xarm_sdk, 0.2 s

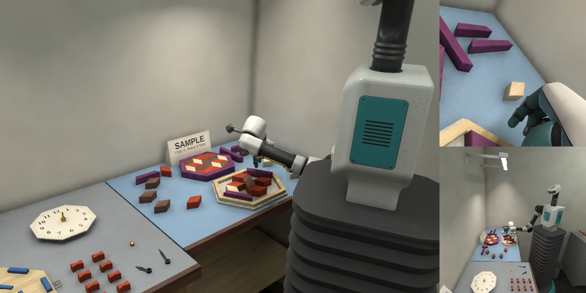R 380 -429 70, 0 -8 -100, -2 -100 8, 15, tips 15 26 124, 15 68 125, 6 43 73, -10 40 64, -21 39 56. Base. Camera 11 919 730, 34 -85 -39, -93 -38 2
arm.set_servo_cartesian([379.8, -429.4, 69.8, 175.5, 0.1, -1.1])
arm.set_gripper_position(133)
arm.move_thumb(14.6, 25.7, 124.2)
arm.move_index(15.3, 68.1, 125.4)
arm.move_middle(6.0, 43.3, 72.9)
arm.move_ring(-9.8, 39.6, 63.5)
arm.move_little(-21.3, 38.9, 56.4)
base.move(0.0, 0.0, 0.0)

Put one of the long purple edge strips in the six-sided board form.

arm.set_servo_cartesian([408.8, -474.2, 78.2, 179.0, 0.3, -10.4])
arm.set_gripper_position(132)
arm.move_thumb(14.8, 26.0, 124.2)
arm.move_index(15.1, 68.6, 125.4)
arm.move_middle(6.1, 43.3, 74.3)
arm.move_ring(-9.8, 40.3, 64.7)
arm.move_little(-20.9, 39.0, 58.0)
base.move(0.0, -0.1, 0.0)
